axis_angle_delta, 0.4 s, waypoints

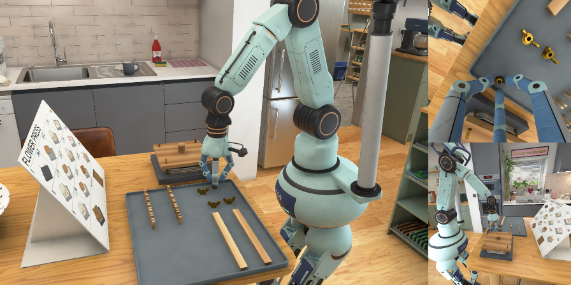R 352 67 990, -1 0 -100, 99 17 -1, 24, tips 0 -20 147, 17 10 146, -17 10 147. Base. Camera 654 996 1545, -28 -87 -40, -96 29 2

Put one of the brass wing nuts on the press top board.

position: 0.0 0.6 -1.6; rotation: -0.06 -0.66 0.75 0.5; gripper: 1.8; thumb: 0.0 0.5 0.0; index: -0.4 -0.3 0.0; middle: 0.5 -0.3 0.0
base: 0.0 0.0 0.0
